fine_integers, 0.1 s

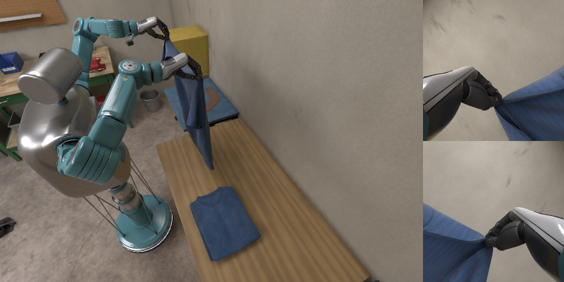R 511 -204 1558, 71 0 -70, 70 -1 71, 0, tips 15 40 125, 22 48 125, 5 46 124. L 512 194 1558, 71 0 -71, -71 0 -71, 0, tips 12 -39 125, 21 -46 124, 5 -49 126. Base. Camera 299 -811 1924, 26 61 -75, 91 -41 -2
51142,-20366,155783,17635,17513,7340,0,1481,4007,12476,2173,4788,12485,462,4568,12425,51241,19367,155801,-17578,17624,-7346,0,1218,-3944,12453,2119,-4588,12415,495,-4910,12604,0,0,0

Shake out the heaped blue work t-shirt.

53001,-20349,146151,19065,18960,5483,0,2119,8001,10162,1721,2142,10969,512,3414,11729,53197,19437,146177,-18979,19025,-5583,0,2103,-7979,10160,1696,-2102,10960,494,-3375,11715,19,12,0
